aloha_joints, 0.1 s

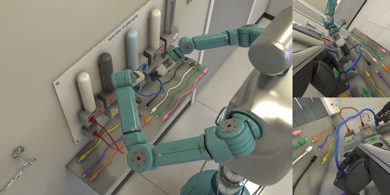R joints 51 29 -68 79 84 -35 -64, 528 -52 1023, 40 17 -90, 5 98 20, 0, tips 18 39 106, 19 56 108, 7 44 67. L joints 55 37 -43 96 78 -77 -48, 499 150 1173, 26 2 -97, -7 100 0, 0, tips 18 -36 107, 19 -51 108, 7 -45 62. Torso joints 504. Base. Camera -47 781 2273, 35 -47 -81, -80 -61 0
[0.954, 0.644, -0.754, 1.682, 1.359, -1.344, -0.841, 0.00, 0.018, -0.036, 0.107, 0.019, -0.051, 0.108, 0.007, -0.045, 0.062, 0.887, 0.509, -1.187, 1.372, 1.467, -0.603, -1.114, 0.00, 0.018, 0.039, 0.106, 0.019, 0.056, 0.108, 0.007, 0.044, 0.067, 0.504, 0.000, 0.000, 0.000]

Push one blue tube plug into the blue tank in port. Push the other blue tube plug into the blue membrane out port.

[0.956, 0.644, -0.754, 1.683, 1.361, -1.347, -0.840, 0.00, 0.019, -0.051, 0.098, 0.022, -0.037, 0.098, 0.007, -0.045, 0.062, 0.904, 0.536, -1.216, 1.418, 1.452, -0.591, -1.064, 0.08, 0.018, 0.030, 0.107, 0.018, 0.064, 0.108, 0.007, 0.044, 0.074, 0.503, 0.000, 0.000, 0.000]
